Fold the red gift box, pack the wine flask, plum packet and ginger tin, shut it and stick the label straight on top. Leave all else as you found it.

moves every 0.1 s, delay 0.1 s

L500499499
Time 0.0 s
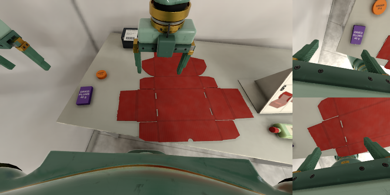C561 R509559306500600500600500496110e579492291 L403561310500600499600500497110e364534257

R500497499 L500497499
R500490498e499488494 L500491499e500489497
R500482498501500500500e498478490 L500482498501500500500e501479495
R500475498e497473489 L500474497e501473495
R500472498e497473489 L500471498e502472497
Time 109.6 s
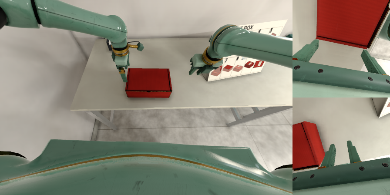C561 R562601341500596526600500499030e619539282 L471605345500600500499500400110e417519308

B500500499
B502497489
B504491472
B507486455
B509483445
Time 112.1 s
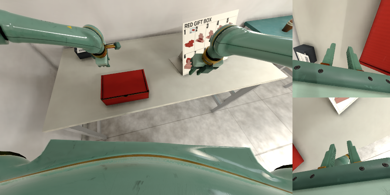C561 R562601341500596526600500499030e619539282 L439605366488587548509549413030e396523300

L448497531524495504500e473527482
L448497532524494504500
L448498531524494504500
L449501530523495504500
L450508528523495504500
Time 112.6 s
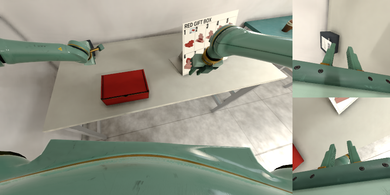C561 R562601341500596526600500499030e619539282 L415604381478563575511578438030e385535292

L453515527522494504500
L455522525521495503500e510535504
L460523522519496503500e516535507
L476516512512498502500
L492506503505499501500
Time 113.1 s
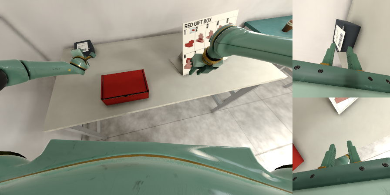C561 R562601341500596526600500499030e619539282 L389613396467528590509596473030e387552292

hold
hold
L495508514
L490514527
L491511527
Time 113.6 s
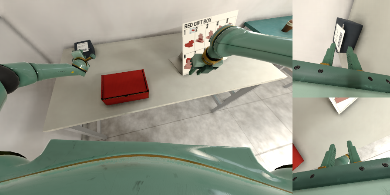C561 R562601341500596526600500499030e619539282 L387616400466526591509597476030e391556294

L493503520
L493499516
L494499514
L497500509
hold
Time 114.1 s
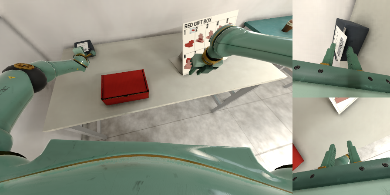C561 R562601341500596526600500499030e619539282 L383618410466526591509597476030e403562300

hold
hold
L500499500500500500470
hold
hold
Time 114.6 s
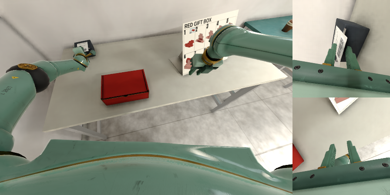C561 R562601341500596526600500499030e619539282 L383618410466526590509597475009e405563301

hold
L501505498
L504502489
L507500479
L510496471e467482486
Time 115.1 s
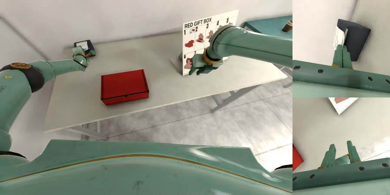C561 R562601341500597526600500499030e619539282 L384617408466525591508597477000e402562299

L509491472e471481487
L509482474
L510475475
L516470473
L523471471500501500500
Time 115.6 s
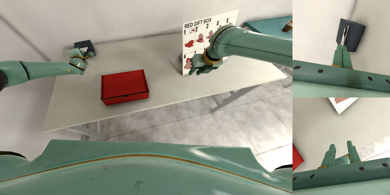C561 R562601341500597526600500499030e619539282 L390608394466526590509597476000e386552291

L532475469499502500500
L538480467499503500500e489490490
L542483466499503500500e493493494
L543483466499502500500e496497496
L542484466499502500500e499500499
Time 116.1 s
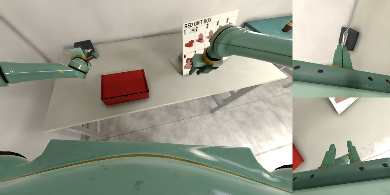C561 R562601341500597526600500499030e619539282 L408597377470528591508596474000e378546285

L543485465499502500500e502501502
L544489465499503500500e506505506
L544493465499503500500e510509509
L544498464499502500500e513515512
L545501464499502499500e519520515
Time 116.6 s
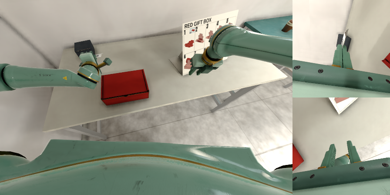C561 R562601341500597526600500499030e619539282 L431591359474530592508595471000e380548286

L545505464499502499500e523526515
L544507464499502500500e527532514
L544509464499503500500
L544511465498503500500
L544511465499502500500
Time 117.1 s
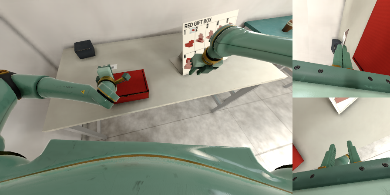C561 R562601341500597526600500499030e619539282 L452594343478532592507595469000e392562293

L541509467499502500500
L526505478
hold
L501500499
L500500500
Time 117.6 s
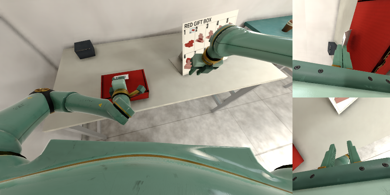C561 R562601341500596526600500499030e619539282 L467597330481534592507594467000e406582290

L501501499
L503508500
L505515500499501499500
L504518496494501498500
L503517492489500497500
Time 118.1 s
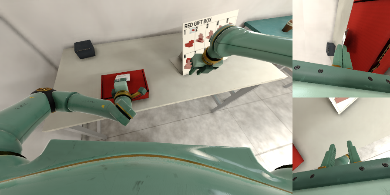C561 R562601341500596526600500499030e619539282 L469602330482535592507594465000e407582291

L501517492486500497500
L501516494485500497500e497496502
L500516497485500497500
L501514498486500497500
L500508499491500498500
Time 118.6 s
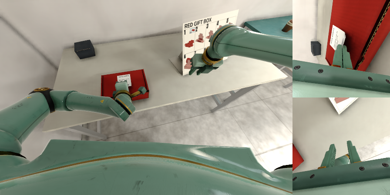C561 R562601341500596526600500499030e619539282 L470611327484558580512581443000e406581291

hold
hold
hold
L500502499499500500514
L500502499499500500509
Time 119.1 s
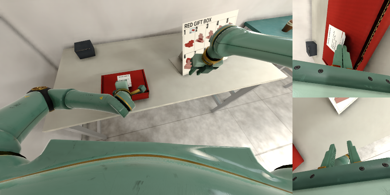C561 R562601341500596526600500499030e619539282 L470612327485562577513578439001e406580291

hold
hold
L501497493
L503492480
L504491479494500499500
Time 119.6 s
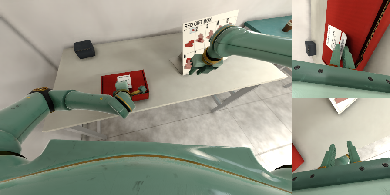C561 R562601341500597526600500499030e619539282 L470612325485563576513578438008e406581290

L501494491483500497500e501502499
L498497503474500495500
L497497507471500494500e490472517
L497495506471500494500e490468518
L497494505471500494500
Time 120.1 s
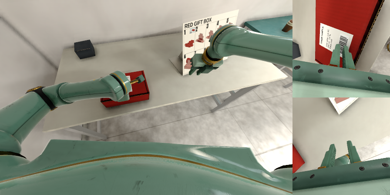C561 R562601341500596526600500499030e619539282 L470609323490587548517549414008e406580291

L497497510475500495500
L496504519483500496500
L496507518491500498500
L498504509497500499500
hold
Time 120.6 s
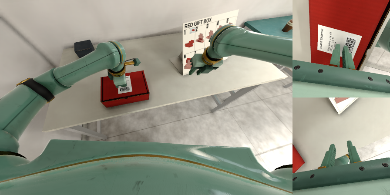C561 R562601341500597526600500499030e619539282 L468610330496599517520517403008e404573295

L500500500
hold
hold
hold
L502499493
L503501489500499500500
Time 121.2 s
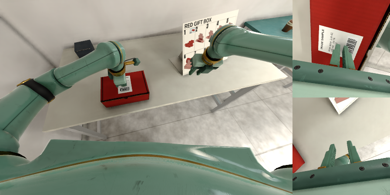C561 R562601341500596526600500499030e619539282 L468610330497598517520518404008e404573295

L502511491
L500521496
L500517499e503515491
L500504500
L500493500
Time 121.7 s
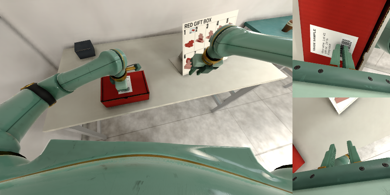C561 R562601341500596526600500499030e619539282 L469615327497598518521518404008e405577293

L499484503
L496484518
L493494530
L495509524e508511497
L498519510
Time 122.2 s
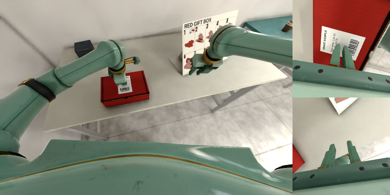C561 R562601341500596526600500499030e619539282 L467611334497598517521517404008e405574296

L500515501
L500504499
L500494499
L499484502
L496484517
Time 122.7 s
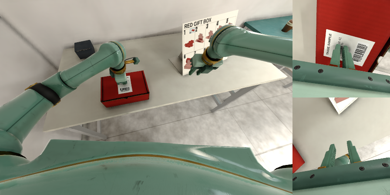C561 R562601341500596526600500499030e619539282 L467614336497598517521517404008e407577294

L493494530
L495510524
L498519511e507515494
L500515501
L500503499
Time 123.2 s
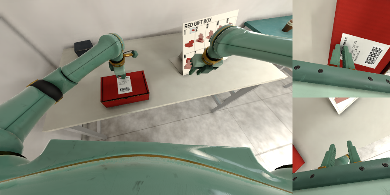C561 R562601341500597526600500499030e619539282 L465614345497599517520517404008e410577295

L500494499
L500485498
L500486499
L500493499
hold
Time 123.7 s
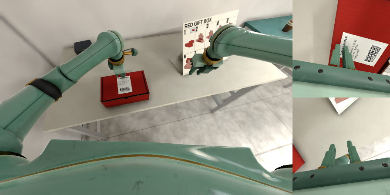C561 R562601341500596526600500499030e619539282 L465610346497598517520518404008e409574297

hold
L497481497500500500540
L493464493500500500540
L481466483501500500540
L469480473502500501532e464486486
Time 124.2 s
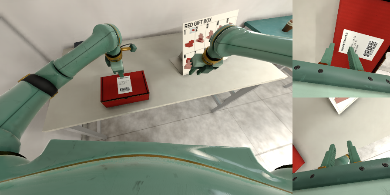C561 R562601341500596526600500499030e619539282 L464603344497598518521518404048e406569298

L462487468e459491477
L461489466501500500500
L461490466502500501500
L461490466502500501500
L461490466501500501500
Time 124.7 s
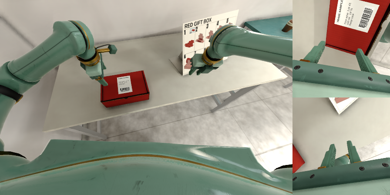C561 R562601341500596526600500499030e619539282 L445595329496597522520522405080e386563286

L461490466501500501500
L461490466501500501500
L464491468501500500500
L477494479501500500500
L491498491
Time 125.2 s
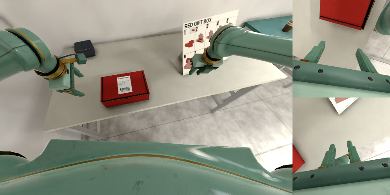C561 R562601341500596526600500499030e619539282 L426590312495597525520526406080e367551263

hold
hold
hold
hold
L500499500
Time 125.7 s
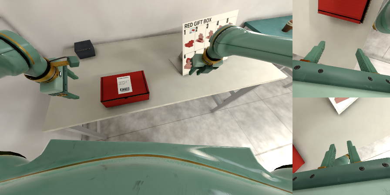C561 R562601341500597526600500499030e619539282 L424589309495597526520526406080e365549259

hold
hold
hold
hold
hold
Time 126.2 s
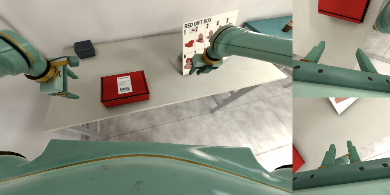C561 R562601341500596526600500499030e619539282 L423589310495597526520526406080e365549259

hold
hold
hold
hold
hold
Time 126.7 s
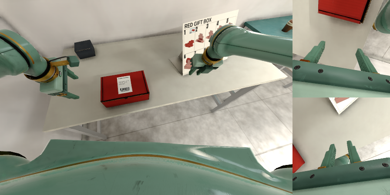C561 R562601341500596526600500499030e619539282 L423589310495597526520526406080e365549259

done
